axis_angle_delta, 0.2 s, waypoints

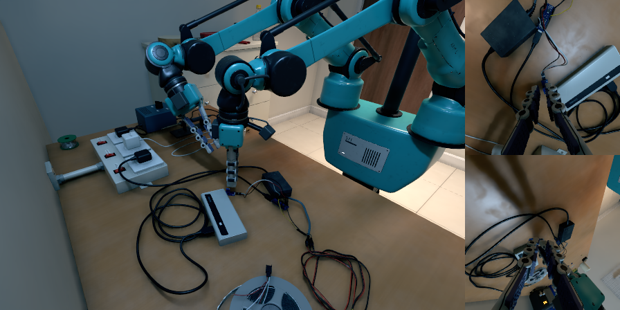R 676 -160 103, -22 58 -78, -67 49 56, 15. L 680 -64 50, 0 0 -100, 72 70 0, 12. Camera 989 329 429, -52 -67 -53, -79 61 1

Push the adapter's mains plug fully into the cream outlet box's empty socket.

right position: 0.0 0.0 0.0
left position: 0.0 0.0 -0.4
